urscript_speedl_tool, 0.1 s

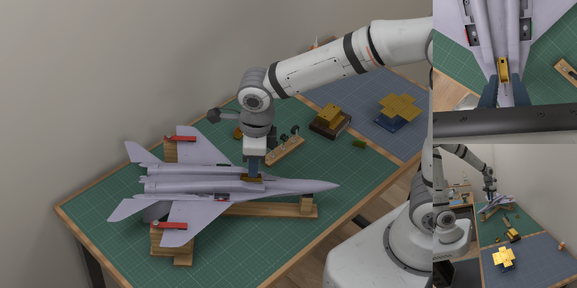R 79 978 880, 1 100 0, 7 0 100, 21. Camera 1131, 0 72 70, 100 0 0

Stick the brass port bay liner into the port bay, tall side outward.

speedl(in_tool([0.022, 0.078, -0.045, 0.00, 0.01, 0.69]), a=5)
rq_move(206)
